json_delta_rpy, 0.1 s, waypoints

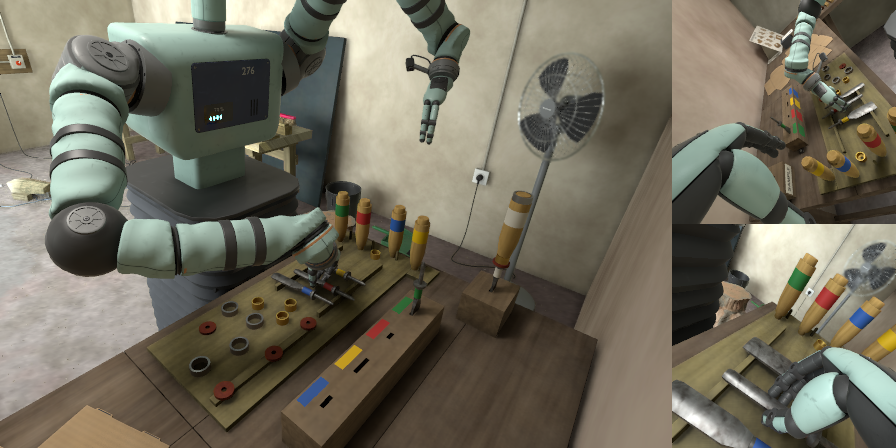R 366 -27 21, -25 -2 -97, -4 100 -1, 11, tips 13 27 105, 20 50 106, 5 50 106. L 411 268 278, 0 0 -100, -42 91 0, 81, tips 13 10 103, 20 -89 104, 5 -89 105. Base. Camera 771 -494 491, -54 69 -48, 77 64 5

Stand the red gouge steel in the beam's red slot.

{"right": {"position": {"x": 10.3, "y": -2.8, "z": 42.5}, "rotation": {"roll": -0.5, "pitch": -6.5, "yaw": 0.8}, "grip": 0.00, "thumb": {"thumb_x": 1.6, "thumb_y": 18.1, "thumb_z": -6.5}, "index": {"index_x": -2.2, "index_y": -7.8, "index_z": -2.9}, "middle": {"middle_x": -1.0, "middle_y": -7.9, "middle_z": -3.3}}, "left": {"position": {"x": 0.5, "y": 0.8, "z": -0.4}, "thumb": {"thumb_x": 0.0, "thumb_y": -0.1, "thumb_z": 0.0}, "index": {"index_x": 0.1, "index_y": 0.0, "index_z": 0.0}, "middle": {"middle_x": 0.1, "middle_y": 0.0, "middle_z": 0.0}}, "base": {"forward": 0.2, "left": 0.4, "turn_left": 0.0}}
